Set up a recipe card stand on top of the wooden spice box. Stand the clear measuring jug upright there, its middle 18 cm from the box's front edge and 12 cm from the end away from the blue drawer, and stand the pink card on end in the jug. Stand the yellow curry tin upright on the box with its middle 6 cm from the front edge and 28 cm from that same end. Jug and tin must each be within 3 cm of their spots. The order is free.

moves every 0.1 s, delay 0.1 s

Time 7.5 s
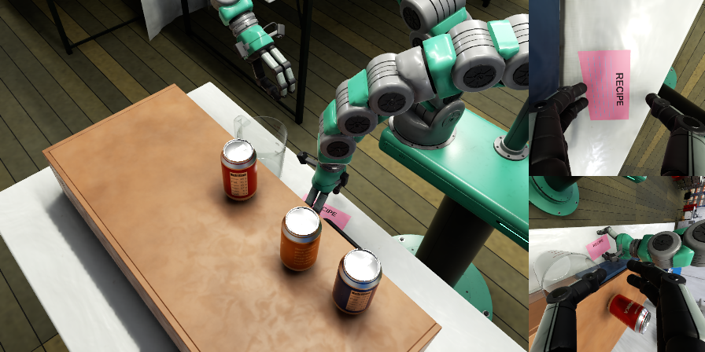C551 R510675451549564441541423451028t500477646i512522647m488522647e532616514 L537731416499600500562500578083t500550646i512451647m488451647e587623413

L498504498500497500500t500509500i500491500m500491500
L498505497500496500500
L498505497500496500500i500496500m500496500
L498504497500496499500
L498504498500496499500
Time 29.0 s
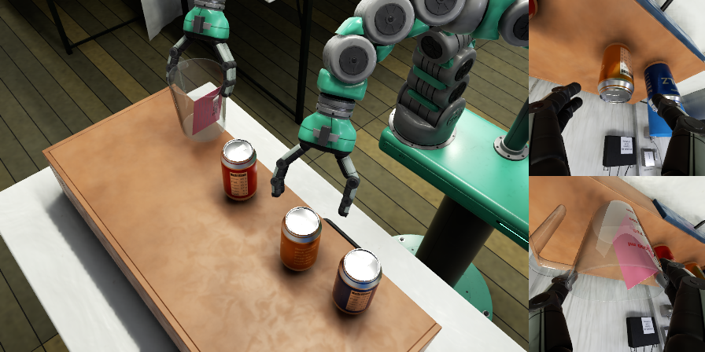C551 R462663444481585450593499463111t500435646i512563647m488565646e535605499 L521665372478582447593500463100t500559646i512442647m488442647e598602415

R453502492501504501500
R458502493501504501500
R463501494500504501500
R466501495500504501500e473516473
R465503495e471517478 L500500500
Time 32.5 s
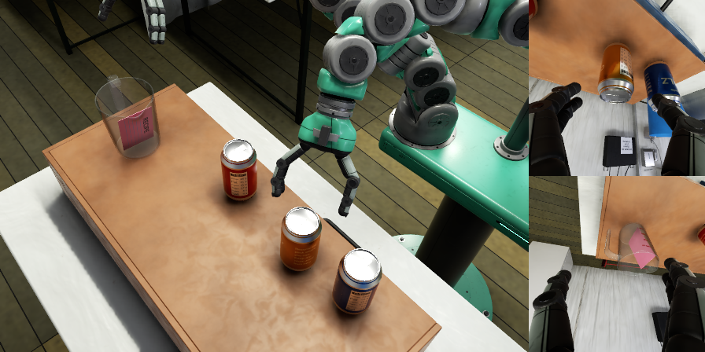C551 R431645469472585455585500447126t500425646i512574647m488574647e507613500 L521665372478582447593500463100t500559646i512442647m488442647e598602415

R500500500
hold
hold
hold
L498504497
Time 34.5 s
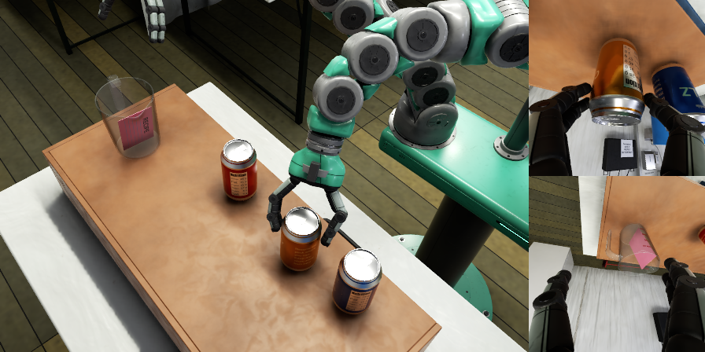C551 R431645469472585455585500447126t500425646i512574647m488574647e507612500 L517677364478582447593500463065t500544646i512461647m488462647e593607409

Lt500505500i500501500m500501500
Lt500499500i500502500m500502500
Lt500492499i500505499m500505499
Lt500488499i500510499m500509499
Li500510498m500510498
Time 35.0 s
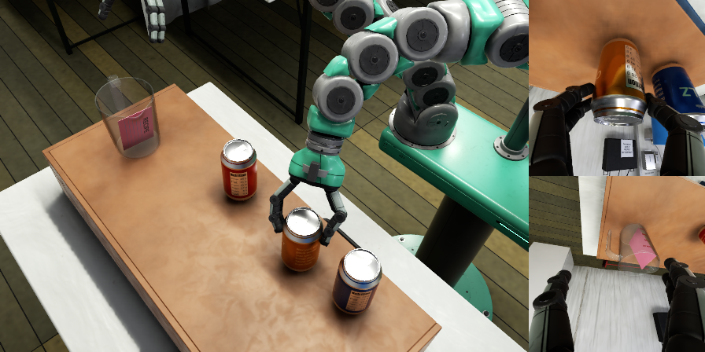C551 R431645469472585455585500447126t500425646i512574647m488574647e507612500 L517677364478582447593500463064t500544646i512462647m488464647e593607409

L500499500t500487499i500514498m500513498
L500497500i500513498
L500493500t500486498
L500486500
L500482501
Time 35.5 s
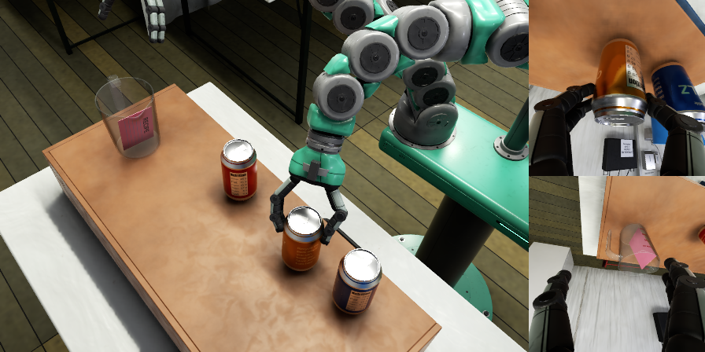C551 R431645469472585455585500447126t500425646i512574647m488574647e507612500 L517674364479582447593500463063t500544645i512463647m488465646e594607409

L500482501
L500487500
hold
L500499500
hold
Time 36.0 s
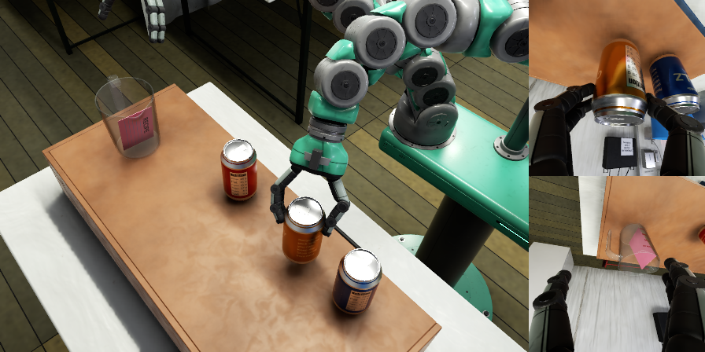C551 R431645469472585455585500447126t500425646i512574647m488574647e507612500 L517670364478582447593500463063t500544645i512463647m488465646e594605409

hold
L504499506500501500500
L508499514500502500500
L514498526500503500500e518490513
L518497536500504500500e523488518
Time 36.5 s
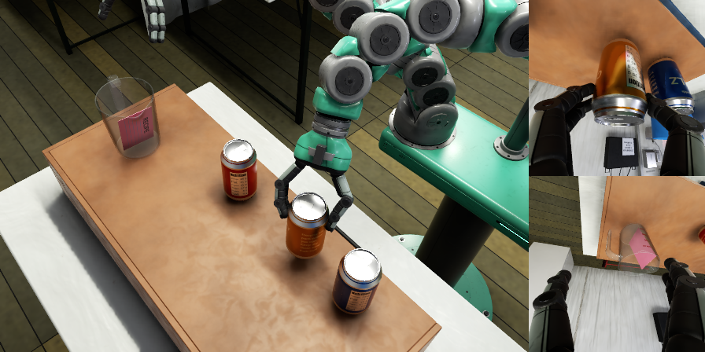C551 R431645469472585455585500447126t500425646i512574647m488574647e507612500 L521669372476582448591501460063t500544645i512463647m488465646e598603413

L522498543500505500500
R500500500 L524498544500505500500
L523497544500505499500
L519499545501505499500
L508498545501506499500
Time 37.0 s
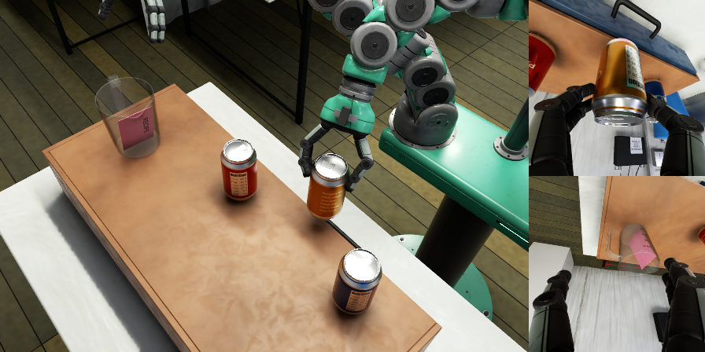C551 R431645469472585455585500447126t500425646i512574647m488574647e507613500 L531669393472581449588501452063t500544645i512463647m488465646e613597426

L496499544500508499500
L484501544500509499500
L477500544501510500500
L474499543501511500500
L473500542500511500500
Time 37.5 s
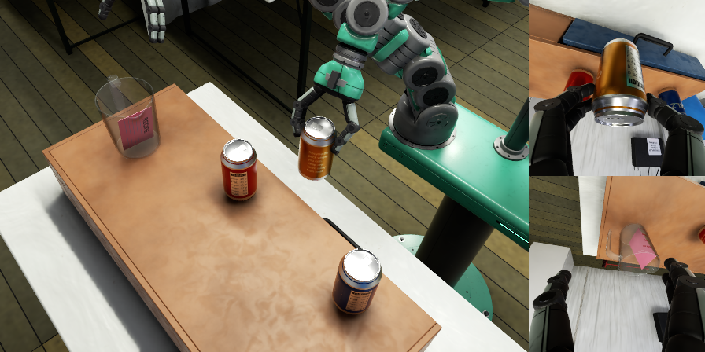C551 R431645469472585455585500447126t500425646i512574647m488574647e507612500 L522669418464582456577500436063t500544645i512463647m488465647e610600438

L469502535500510500500
L464500528500509501500
L459501515500507500500
L453501506500506500500
L451501499500506501500
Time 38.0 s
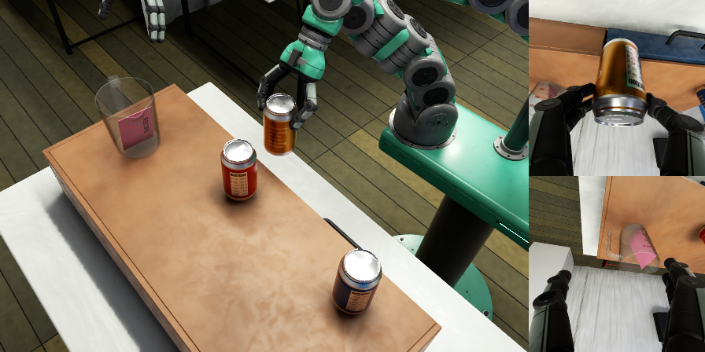C551 R431645469471585455585500447126t500425646i512574647m488574647e507612500 L504669429459582460569499427063t500544645i512463647m488465646e594609443

L451502497500506501500
L457503498500505501500
L463503498500504501500
L469505499500503501500
L478511498500502501500
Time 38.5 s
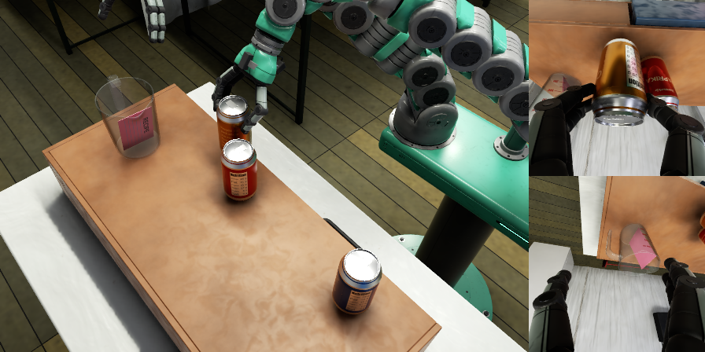C551 R431645469471585455585500447126t500425646i512574647m488574647e507612500 L482671428456582464563499422063t500544645i512463647m488465646e573626441

L487513499
L494512500
L498509501
L501505500
L502503500
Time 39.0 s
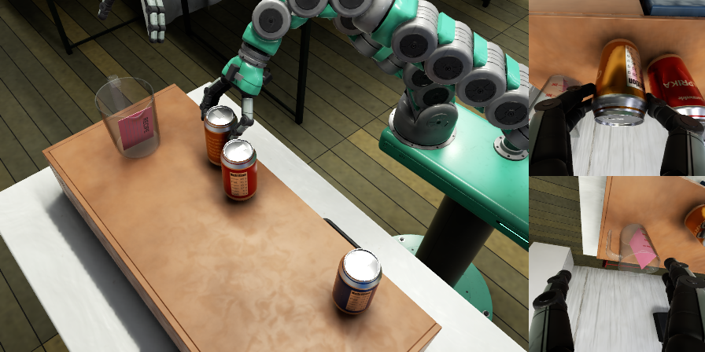C551 R431645469472585455585500447126t500425646i512574647m488574647e507612500 L478677428455582464562500421063t500544645i512463647m488465646e571629441

hold
hold
hold
Lt500492499i500507499m500506499
Lt500499500i500501500m500501500
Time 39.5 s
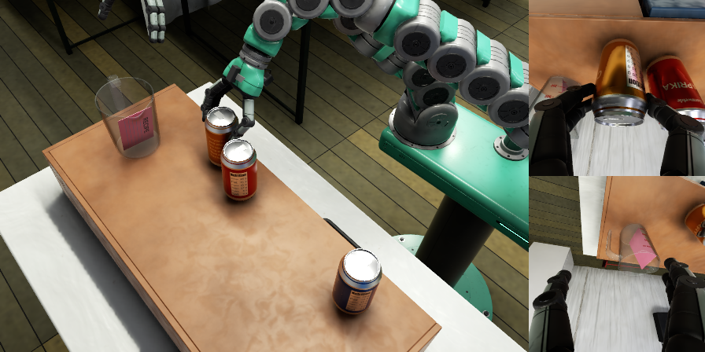C551 R431645469472585455585500447126t500425646i512574647m488574647e507612500 L478677428455582464562500421063t500544645i512463647m488465646e571629441

Lt500501500i500499500m500499500
L501499501t500501500i500498500m500498500
L501498501t500501500i500498500m500498500
L502496502t500502500i500497500m500497500
L505490504t500508500i500490500m500489500
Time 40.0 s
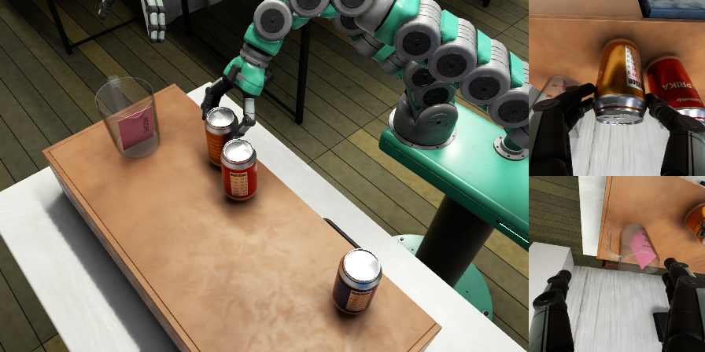C551 R431645469472585455585500447126t500425646i512574647m488574647e507612500 L479676428455582465562500421068t500547645i512461647m488462647e572629441

L510482508t500514500i500485500m500483500
L518476509500500499500t500511500i500486500m500485500
L525473509500500498500t500504500
L533472505499500497500t500498500
L540473501499500496500
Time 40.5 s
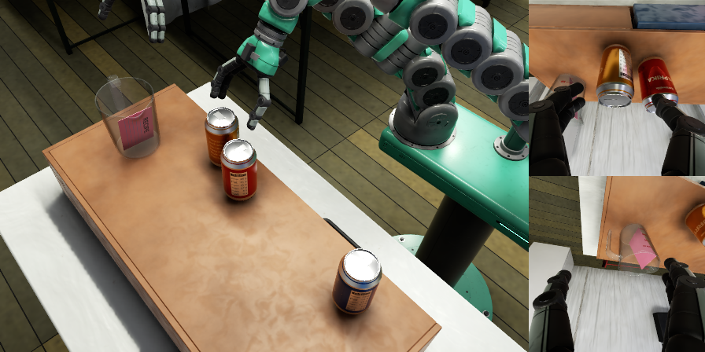C551 R431645469472585455585500447126t500425646i512574647m488574647e507613500 L490664432456582464561498421096t500558645i512445647m488445647e581618443

L544478497500500495500
L544480495500500495500
L534486495500500496500
L522490497500500497500
L511496498
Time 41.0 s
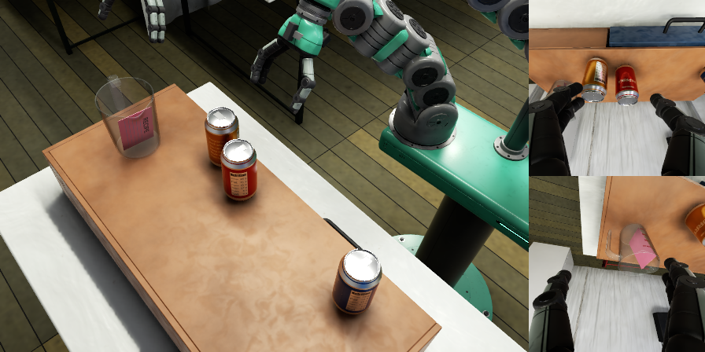C551 R431645469472585455585500447126t500425646i512574647m488574647e507613500 L509655430461585464561494421095t500557645i512445647m488445647e597604441

hold
hold
hold
hold
hold
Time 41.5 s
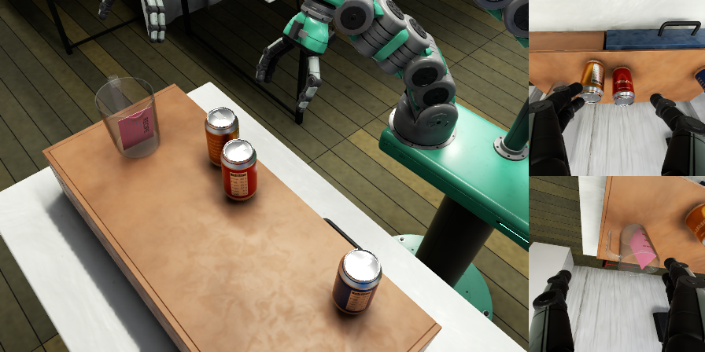C551 R431645469472585455585500447126t500425646i512574647m488574647e507612500 L510655430462585464561494421095t500557645i512445647m488445647e597603441

hold
hold
hold
hold
hold
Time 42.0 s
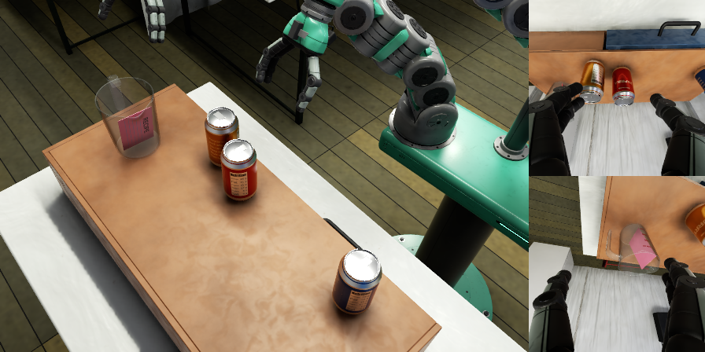C551 R431645469472585455585500447126t500425646i512574647m488574647e507612500 L510655430462585464561494421095t500557645i512445647m488445647e597603441

hold
hold
hold
hold
hold
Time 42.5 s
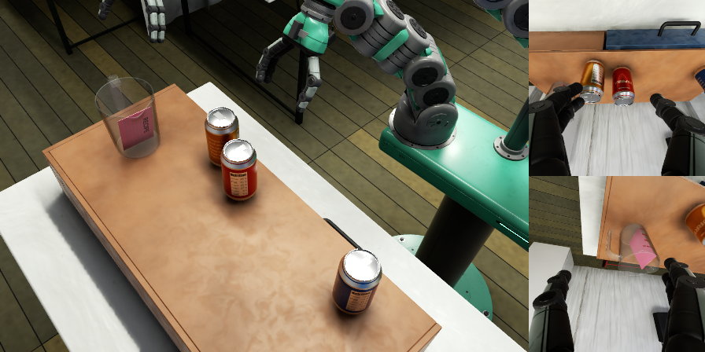C551 R431645469472585455585500447126t500425646i512574647m488574647e507612500 L510655430462585464561494421095t500557645i512445647m488445647e597603441

done
